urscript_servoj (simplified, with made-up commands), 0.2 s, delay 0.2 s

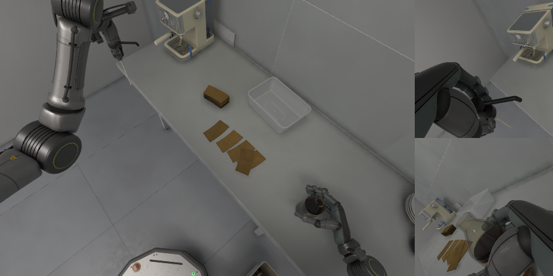R joints -11 45 63 153 -50 -37, 467 -571 85, 44 86 -24, 89 -46 0, 87, tips 18 4 148, 25 108 149, 5 109 149, -15 110 145, -33 111 128. L joints 64 -6 78 -24 -110 37, 793 70 421, 2 1 -100, -88 -47 -2, 24, tips 18 -34 148, 29 -76 149, 7 -76 149, -12 -51 66, -26 -50 61. Torso joints 877. Camera 260 -273 900, 47 7 -88, 9 -100 -3
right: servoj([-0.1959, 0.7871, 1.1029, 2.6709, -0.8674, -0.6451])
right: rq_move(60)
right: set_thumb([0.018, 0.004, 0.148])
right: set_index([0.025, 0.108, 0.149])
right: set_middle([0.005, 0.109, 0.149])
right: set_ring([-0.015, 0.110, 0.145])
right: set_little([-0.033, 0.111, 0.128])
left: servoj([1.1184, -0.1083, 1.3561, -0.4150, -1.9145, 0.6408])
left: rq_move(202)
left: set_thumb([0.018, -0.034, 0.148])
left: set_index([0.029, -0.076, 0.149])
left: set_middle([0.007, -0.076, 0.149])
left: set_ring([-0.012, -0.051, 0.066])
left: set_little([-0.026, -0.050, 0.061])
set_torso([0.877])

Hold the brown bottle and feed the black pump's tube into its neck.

right: servoj([-0.1961, 0.7694, 1.1385, 2.6474, -0.8315, -0.6336])
right: rq_move(58)
right: set_thumb([0.018, 0.002, 0.148])
right: set_index([0.025, 0.109, 0.149])
left: rq_move(236)
left: set_thumb([0.020, -0.052, 0.143])
left: set_index([0.027, -0.066, 0.146])
left: set_middle([0.007, -0.068, 0.146])
left: set_ring([-0.012, -0.050, 0.067])
left: set_little([-0.025, -0.049, 0.060])
